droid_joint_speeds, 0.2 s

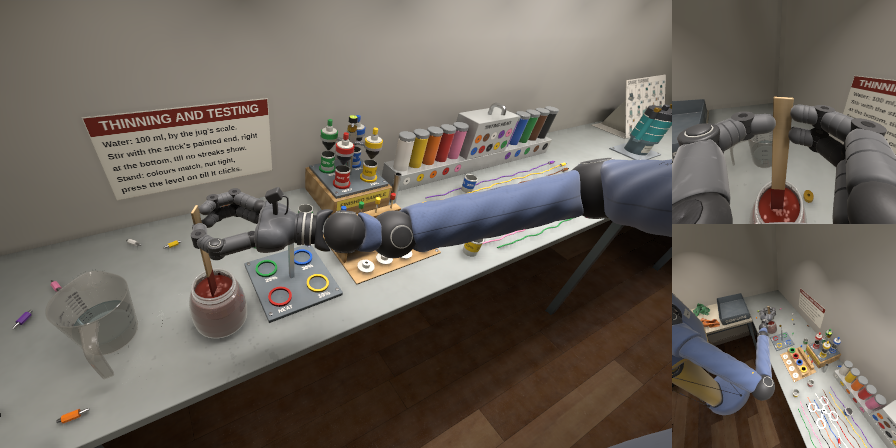R joints 48 51 -80 121 16 -11 144, 746 18 298, 62 78 0, 78 -62 0, 16, tips 0 -22 159, 15 17 160, -15 17 160. Torso joints 835. Base. Camera 236 120 695, 60 -49 -63, -59 -80 7

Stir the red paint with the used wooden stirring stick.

[-0.12, -0.05, -0.05, -0.15, 0.10, 0.15, -0.11, 0.99, 0.000, 0.000, 0.000, 0.000, 0.000, 0.000, 0.000, 0.000, 0.000, 0.005, 0.000, 0.000, 0.00]
